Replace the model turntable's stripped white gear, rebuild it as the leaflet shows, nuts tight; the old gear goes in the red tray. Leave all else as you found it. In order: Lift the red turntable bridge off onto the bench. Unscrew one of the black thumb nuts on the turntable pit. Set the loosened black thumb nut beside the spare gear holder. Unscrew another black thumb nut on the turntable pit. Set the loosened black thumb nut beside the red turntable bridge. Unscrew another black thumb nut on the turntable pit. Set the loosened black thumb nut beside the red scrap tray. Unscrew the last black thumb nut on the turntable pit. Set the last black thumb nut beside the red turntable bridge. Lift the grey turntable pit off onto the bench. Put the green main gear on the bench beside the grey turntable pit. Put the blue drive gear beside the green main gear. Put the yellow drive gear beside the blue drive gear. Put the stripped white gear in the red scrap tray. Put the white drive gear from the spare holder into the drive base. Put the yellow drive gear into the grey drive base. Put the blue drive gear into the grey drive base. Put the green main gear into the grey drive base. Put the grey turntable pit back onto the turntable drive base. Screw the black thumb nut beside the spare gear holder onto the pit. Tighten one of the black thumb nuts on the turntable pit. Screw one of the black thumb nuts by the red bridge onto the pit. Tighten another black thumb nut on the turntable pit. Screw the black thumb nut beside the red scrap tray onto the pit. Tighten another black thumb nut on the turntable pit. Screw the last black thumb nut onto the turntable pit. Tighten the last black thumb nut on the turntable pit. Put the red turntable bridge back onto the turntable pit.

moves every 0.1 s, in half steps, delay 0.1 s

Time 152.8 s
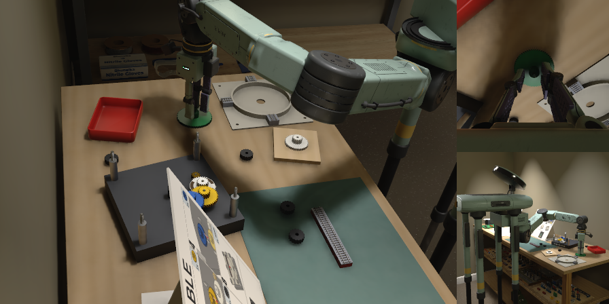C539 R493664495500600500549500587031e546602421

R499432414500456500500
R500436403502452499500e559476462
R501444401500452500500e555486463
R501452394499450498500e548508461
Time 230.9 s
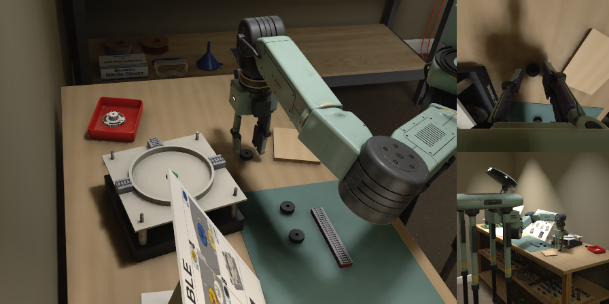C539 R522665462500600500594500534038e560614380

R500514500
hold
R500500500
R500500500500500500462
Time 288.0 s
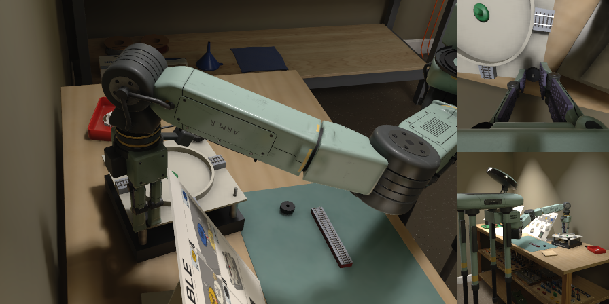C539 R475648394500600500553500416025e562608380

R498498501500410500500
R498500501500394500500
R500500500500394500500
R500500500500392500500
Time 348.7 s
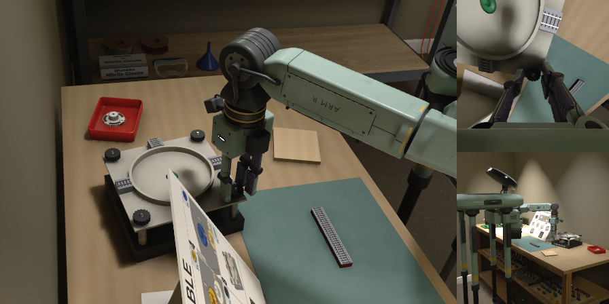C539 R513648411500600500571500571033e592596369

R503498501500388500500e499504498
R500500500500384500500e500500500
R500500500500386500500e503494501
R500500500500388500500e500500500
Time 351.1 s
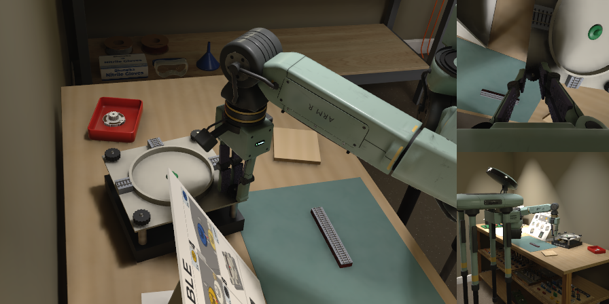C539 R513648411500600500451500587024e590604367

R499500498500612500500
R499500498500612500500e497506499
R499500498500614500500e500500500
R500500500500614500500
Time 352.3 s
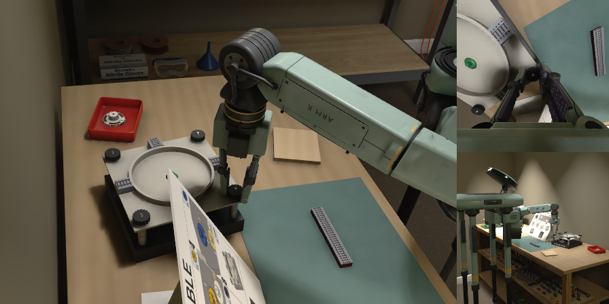C539 R513648411500600500596500471025e590604367

R499500503500574500500
R499500503500532500500
R499500503500510500500
hold
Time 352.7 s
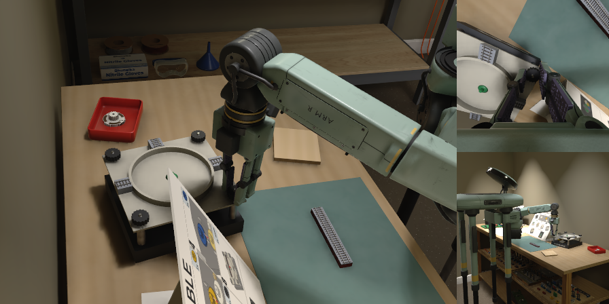C539 R513648411500600500575500434024e589605366

R499498503500502500514
hold
hold
hold
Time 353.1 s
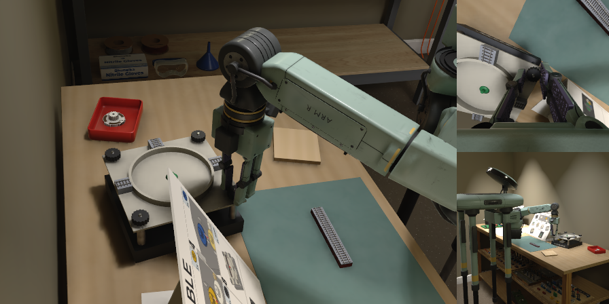C539 R513647411500600500574500433031e589605366

hold
hold
R502496499500498500500
R512474498500492500500
R528452497500484500500
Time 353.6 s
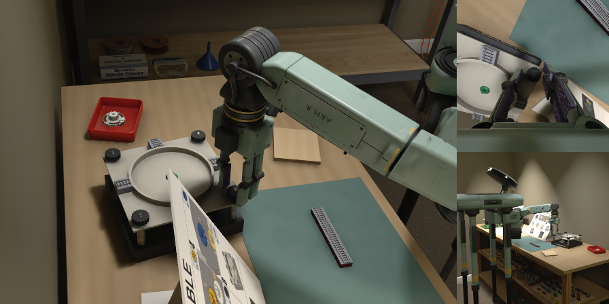C539 R513647411500600500574500433038e589605366

R563460494500466500500e561466495
R594486490500450500500
R606516489500442500500
R608532488502438499500
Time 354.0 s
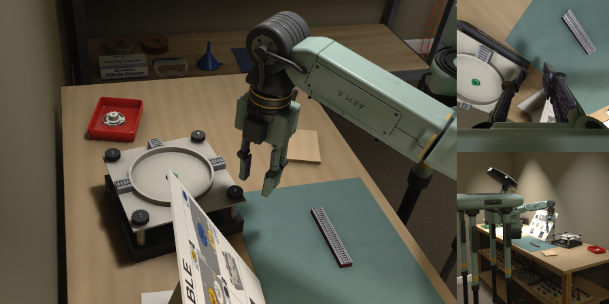C539 R524641410500600500587500450038e600600365

R602546490502440499500
R597554489501442497500
R594556490501442497500
R584554492502446499500
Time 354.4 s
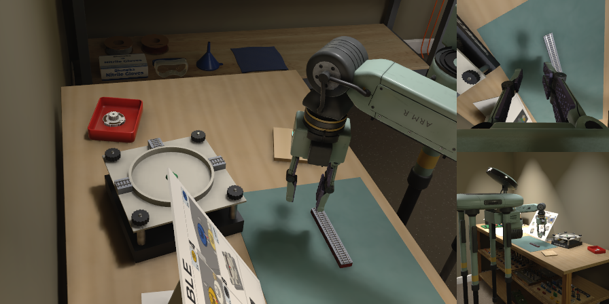C539 R545649408499600500600501490038e623601364

R559548493500456500500
R530538496499468498500e539498508
R508526499501482497500
R502514499
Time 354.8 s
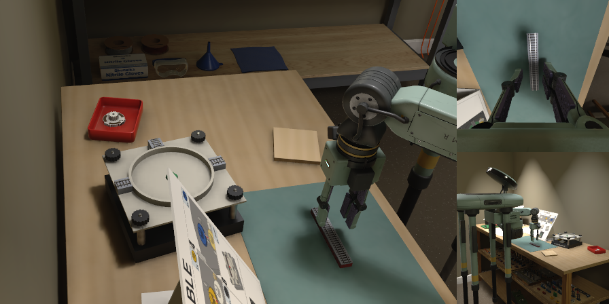C539 R558659407499600500598501522038e639604366

R500506500500500500500
hold
hold
hold
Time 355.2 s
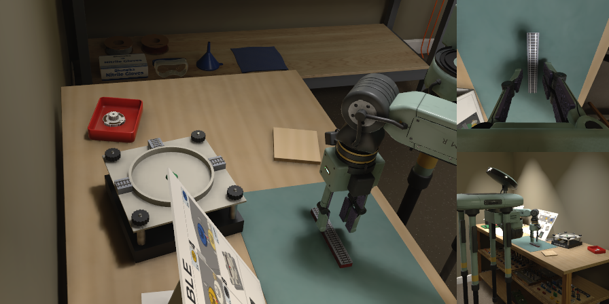C539 R558661407500600500597500525038e639603366

hold
hold
R500502500
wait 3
R500520500
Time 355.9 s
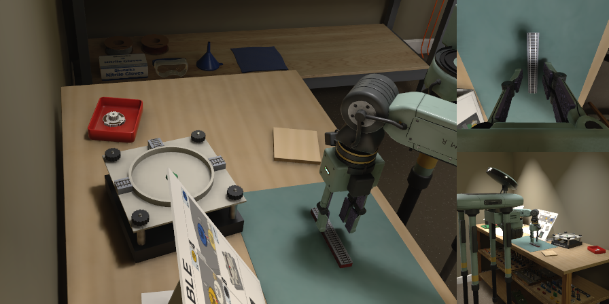C539 R558661407500600500597500525038e639604366

R500538500
R500542500
R500528500
R500516500
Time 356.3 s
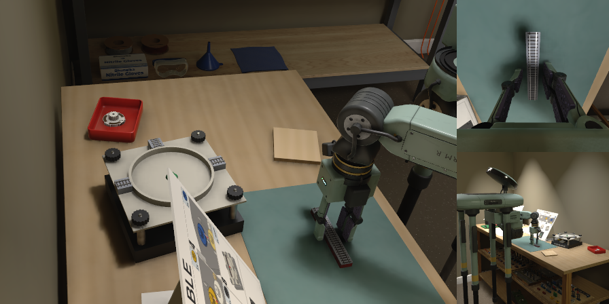C539 R558667407500600500597500525038e638606365

hold
hold
R502498499500500500462
hold
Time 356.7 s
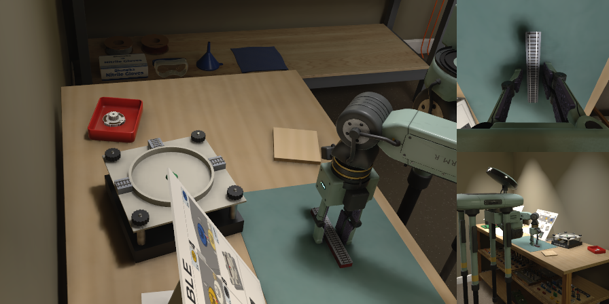C539 R558669407500600500597500525038e638607365

R500500500
hold
hold
hold
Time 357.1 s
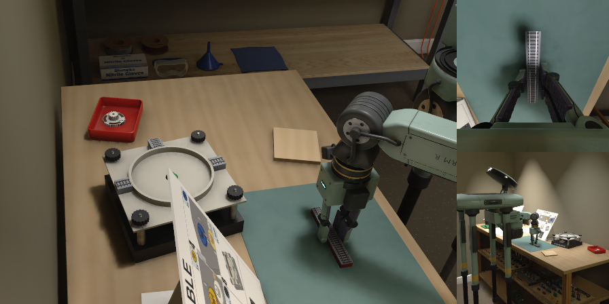C539 R558669407500600500597500525022e638607365

hold
hold
R500498500
R500490500
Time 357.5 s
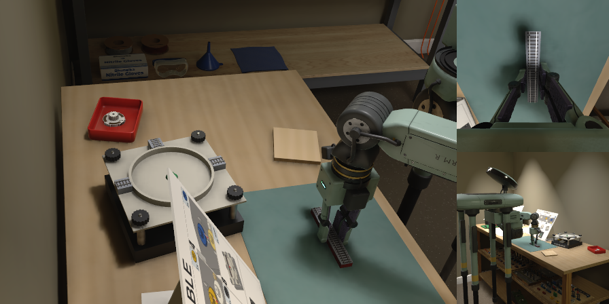C539 R558669407500600500597500525022e638607365

R500480500
R500474500
R500474500
hold
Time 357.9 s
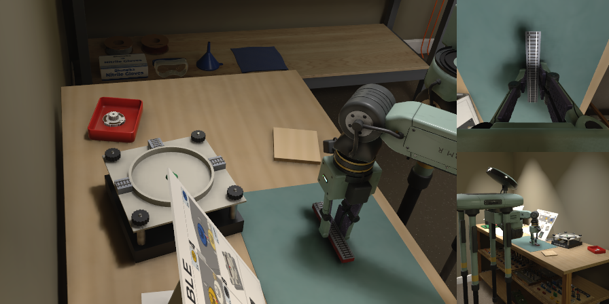C539 R558665407500600500597500525021e639605366

R500494500
hold
hold
R482470504500498500500
R464440505500496500500
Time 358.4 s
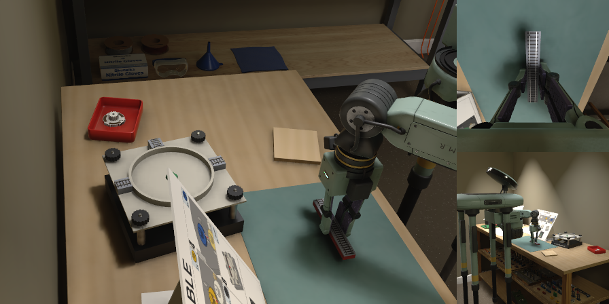C539 R558663407500600500597500525021e639605366

R444420510500496500500
R429418515500494500500
R414428520500494500500e402464503
R402442522500492500500e385482502
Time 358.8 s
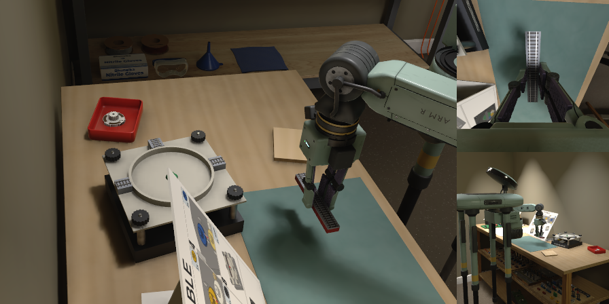C539 R546647409500600500596500529021e627596366

R394464522500492500500
R387480522501492502500
R386494525499494503500e385504516
R384500523499494503500e382522518
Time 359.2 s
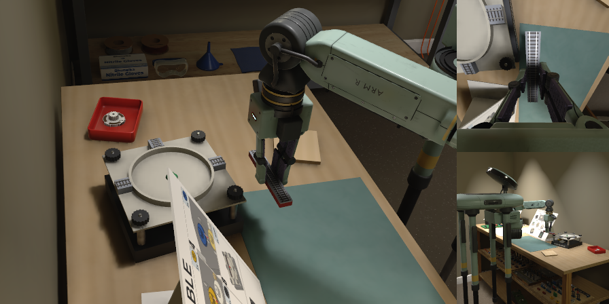C539 R524640413501600501594499534021e604592368

R384504523501494502500e387520527
R384504523501494502500
R386504525499494503500
R394506522499494503500
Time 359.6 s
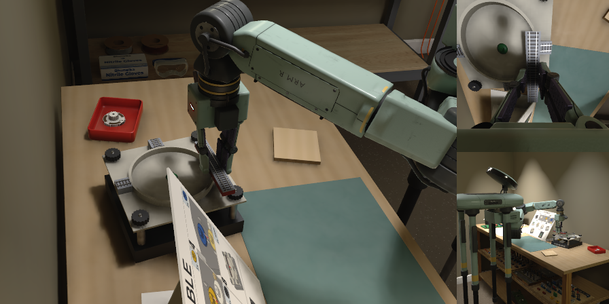C539 R500640418501600501593498538021e580595374

R417520517499494503500
R448532509499494503500
R478526503
hold
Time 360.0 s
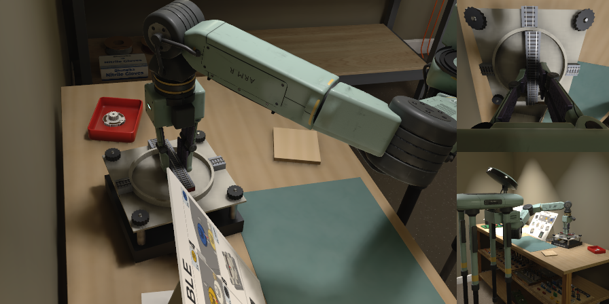C539 R486644421501600500591499542021e566597382

R500500500501500502500
hold
hold
hold
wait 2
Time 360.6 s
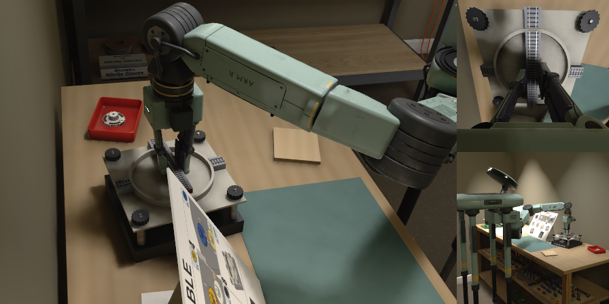C539 R485644421500600501591500542021e565597381

hold
R499502498
R499504498500502500500
R499508498
R500510500
R500510500
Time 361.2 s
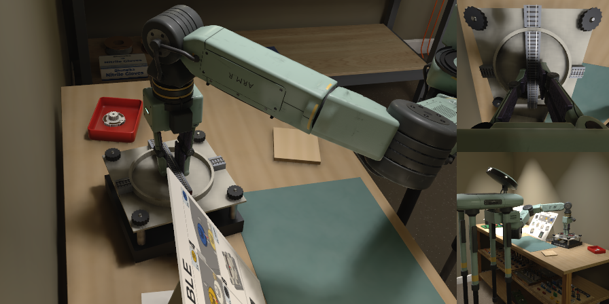C539 R485646421500600501591500541021e565598381

R500510500
R500512500
R500512500
hold
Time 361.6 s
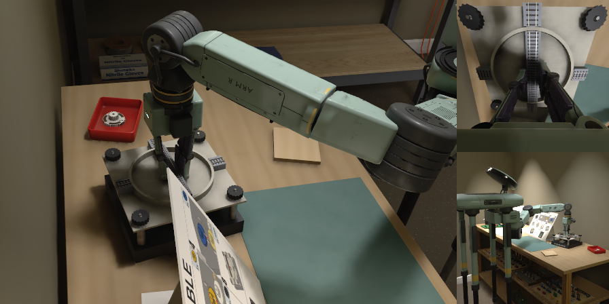C539 R485648421500600501591500541021e565599381

hold
R500502500500500500517
hold
hold
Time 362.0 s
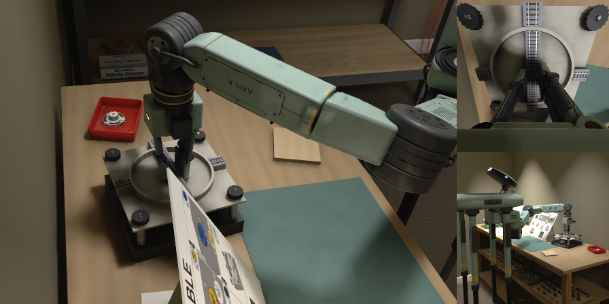C539 R485648421500600501591500541023e565599381

hold
hold
hold
R500496500
R500472500
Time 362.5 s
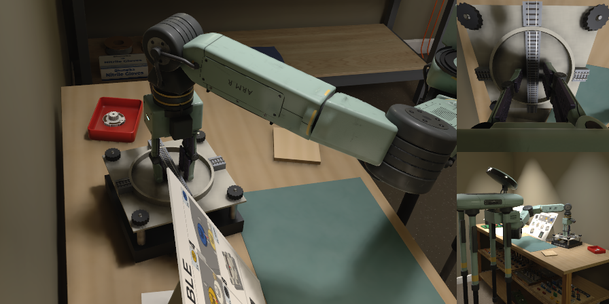C539 R485648421500600501591500541039e565599380

R500446500500500500540
R500424500500500500540
R505416503500500500540
R525414505498500501540
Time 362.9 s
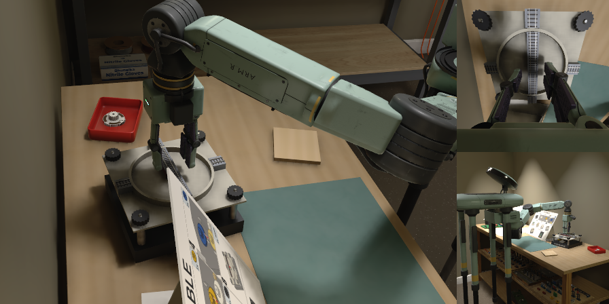C539 R485639421500600501591500541045e565595382

R547416510500500500540
R572436514499500498540
R588456518499500498540
R597470519499500498540
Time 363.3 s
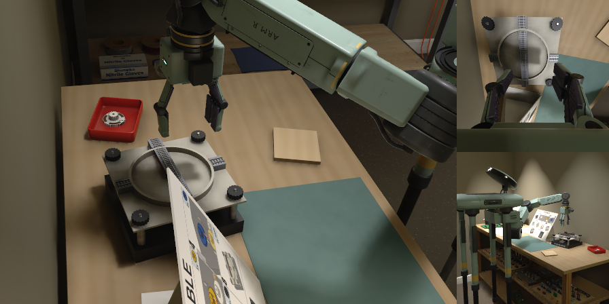C539 R494623423500600500591500541079e571587383

R595474519499500498532
R581480518
R561484514
R536492507
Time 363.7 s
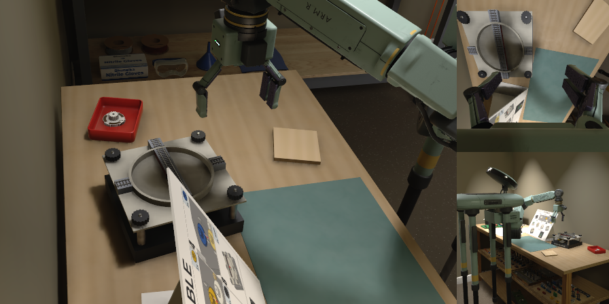C539 R512617427499600499591501541114e584583379

hold
hold
hold
hold
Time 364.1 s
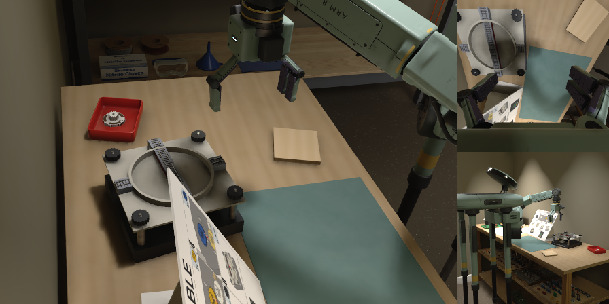C539 R517616428500600500591500541120e587582378

hold
hold
hold
hold
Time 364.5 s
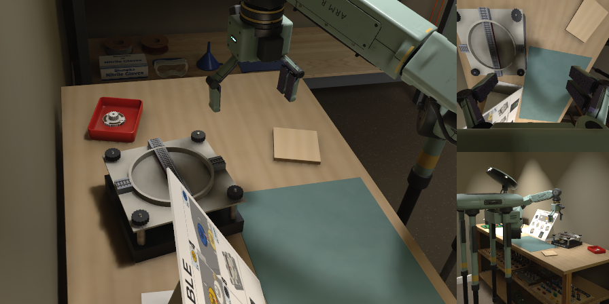C539 R517616428500600500591500541120e586582378

hold
hold
hold
hold
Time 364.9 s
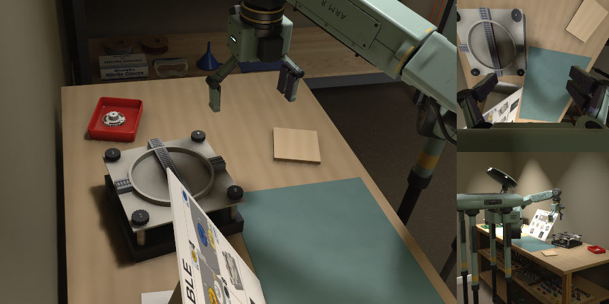C539 R517616428500600500591500541120e586582378

done
